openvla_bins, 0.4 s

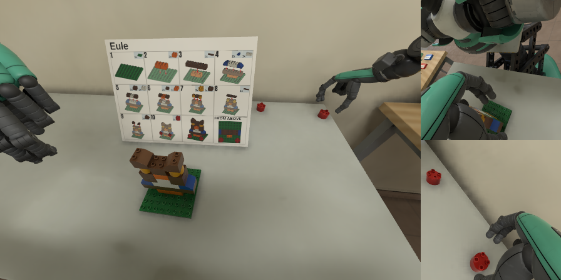R 411 -126 525, -7 69 72, -33 -69 64, 57, tips 15 10 124, 24 83 125, 6 82 125, -10 40 66, -21 39 59. L -262 -1 230, 5 67 74, -68 -52 51, 54, tips 15 -12 124, 24 -81 125, 6 -81 125, -10 -40 66, -21 -39 60. Base. Head 8 30. Camera 381, -4 -67 -74

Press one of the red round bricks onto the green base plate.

131 129 132 127 128 129 153 128 128 128 128 128 128 128 128 128 128 128 128 128 128 128 128 128 128 128 128 128 142 128 128 128 128 128 128 128 128 128 128 128 128 128 128 128 128 128 128 128 128
